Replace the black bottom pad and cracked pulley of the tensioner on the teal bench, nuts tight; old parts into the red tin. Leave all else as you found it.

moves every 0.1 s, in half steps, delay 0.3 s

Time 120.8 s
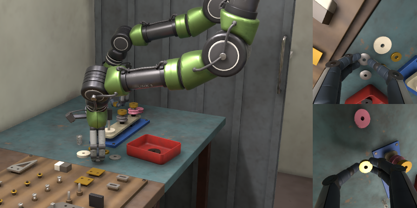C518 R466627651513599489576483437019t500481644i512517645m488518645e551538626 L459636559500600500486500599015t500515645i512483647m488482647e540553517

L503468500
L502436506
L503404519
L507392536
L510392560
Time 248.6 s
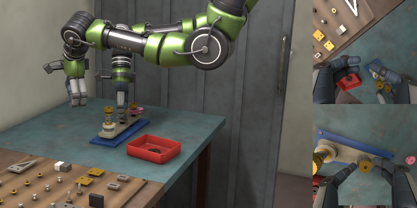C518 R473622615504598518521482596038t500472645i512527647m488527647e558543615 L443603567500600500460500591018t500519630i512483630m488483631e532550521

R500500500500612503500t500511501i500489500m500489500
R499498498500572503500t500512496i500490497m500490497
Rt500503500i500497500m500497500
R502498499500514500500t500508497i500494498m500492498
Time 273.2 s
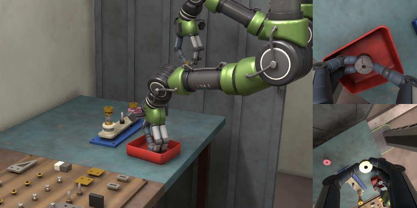C518 R528586644512598487568483429018t500482643i512517645m488518645e611555609 L499637570500600500461500592030t500524629i512477630m488476630e570555503

Li500497500
Ri500468483m500464479 Lt500501500
Lt500501500
Lt500501500
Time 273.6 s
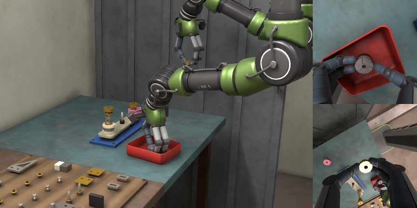C518 R528586644512598487568483429018t500482643i512517645m488518645e611555609 L499638570500600500461500592037t500527629i512473631m488473631e570555503

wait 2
L502468499
L501440502
L499416508
L500410518
L497408537500502500500
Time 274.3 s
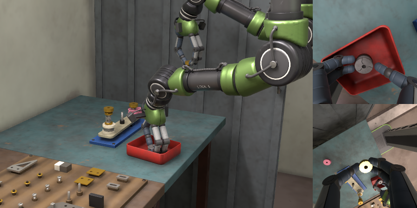C518 R528586644512598487568483429018t500482643i512517645m488518645e611555609 L499635570500600500461500592039t500529629i512472631m488472631e570554502

L493408553500504500500
L489410573500508500500
L488412587502508499500t500503500i500498500m500498500
L487418601502510499500
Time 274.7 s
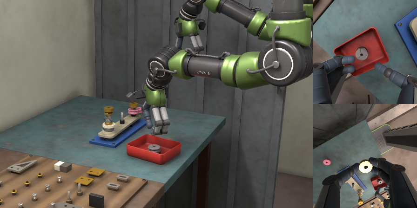C518 R528586644512598487568483429018t500482643i512517645m488518645e611555609 L499622573500600500461500592039t500529629i512472631m488472631e570554501

L486424610500510500500
L484430616500510500500
L484436619500510500500
L482442623500512500500
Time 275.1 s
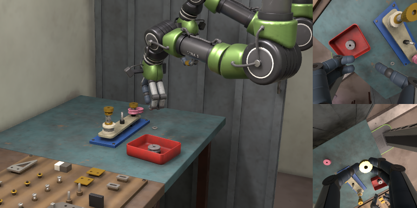C518 R528586644512598487568483429018t500482643i512517645m488518645e611555609 L496607587500600500466500594042t500531629i512471631m488471631e562555508

L482448623500512500500
L482452626502512499500
L482456626502512499500
L482460629502512499500
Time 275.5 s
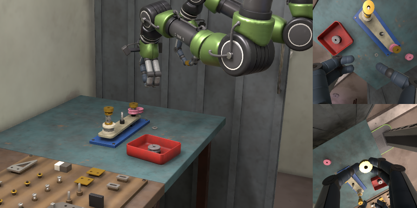C518 R528586644512598487568483429018t500482643i512517645m488518645e611555609 L493596608500600500472500596044t500531629i512470631m488470631e550554523

L482464629501512502500
L482468629501512502500
L482472629501512502500
L483478631503512500500
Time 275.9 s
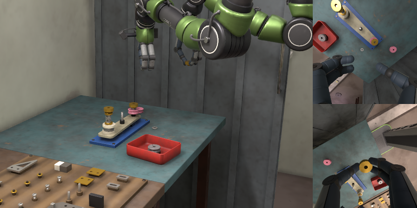C518 R528586644512598487568483429018t500482643i512517645m488518645e611555609 L490589630500600499479501598044t500531629i512470631m488470631e540548541

L482486626503512500500
L485498608503510500500
L488508581501508502500
L494510545
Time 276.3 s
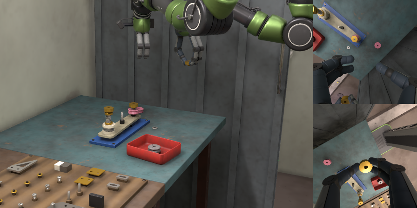C518 R528586644512598487568483429018t500482643i512517645m488518645e611555609 L487585653500600499486501599044t500531629i512470631m488470631e532536561

L497506518
hold
hold
L502498496
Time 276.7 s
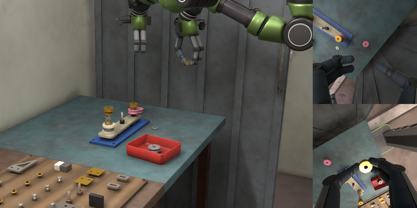C518 R528587644512598487568483429018t500482643i512517645m488518645e611555609 L485585669500600499491501600044t500531629i512470631m488470631e526521575

hold
hold
hold
R502504499e496506501 L502504496e498504501
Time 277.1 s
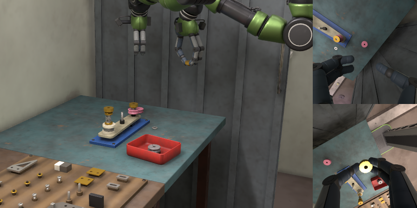C518 R528586644512598487568483429018t500482643i512517645m488518645e611555609 L485586670500600500491500600044t500531629i512470631m488470631e526520576

R502514496e496516501 L502514496e498514501
R502528496e496532501 L502528496e497528503
R502542496e496544501 L502542496e497540503
R502554499e498550501 L500554497e497546503
